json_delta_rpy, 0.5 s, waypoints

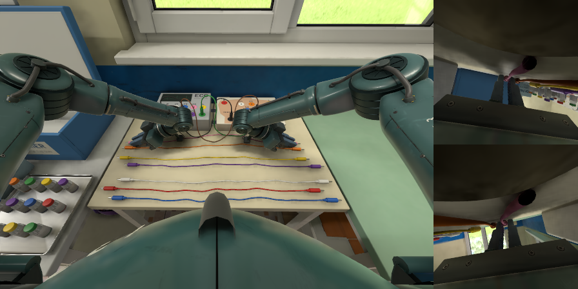R 485 -265 15, 1 -88 -47, 100 1 1, 11. L 489 291 14, -1 88 -47, -100 -1 0, 11. Base. Head 0 49. Camera 107 0 431, 66 0 -75, 0 -100 0

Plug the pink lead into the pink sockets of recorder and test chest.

{"right": {"position": {"x": 13.9, "y": 3.8, "z": 75.3}, "rotation": {"roll": 17.0, "pitch": -7.5, "yaw": -10.3}, "grip": 0.00}, "left": {"position": {"x": 15.8, "y": -17.6, "z": 85.4}, "rotation": {"roll": -15.7, "pitch": -7.8, "yaw": 9.7}, "grip": 0.00}, "base": {"forward": -0.1, "left": 0.0, "turn_left": 0.0}, "head": {"pan": -0.1, "tilt": -0.1}}
